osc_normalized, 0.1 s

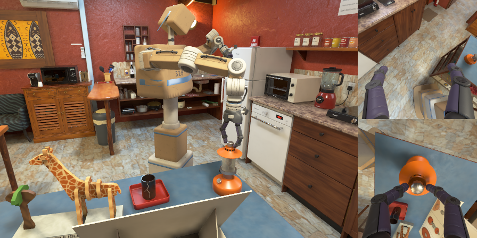R 505 -416 231, -1 0 -100, 84 -54 -1, 37, tips 0 -27 146, 0 26 147. L 364 330 472, 65 -20 -73, -10 -98 18, 126, tips 0 75 146, 0 -74 147. Base. Camera 669 -1259 614, -41 86 -32, 90 43 0

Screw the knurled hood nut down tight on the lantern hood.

[-0.003, -0.001, -0.001, -0.002, 0.005, 0.356, 0.42, 0.000, 0.000, 0.000, 0.000, 0.000, 0.000, -0.002, -0.004, 0.002, 0.000, 0.000, 0.000, -1.00, 0.000, 0.000, 0.000, 0.000, 0.000, 0.000, 0.000, 0.000, 0.000]
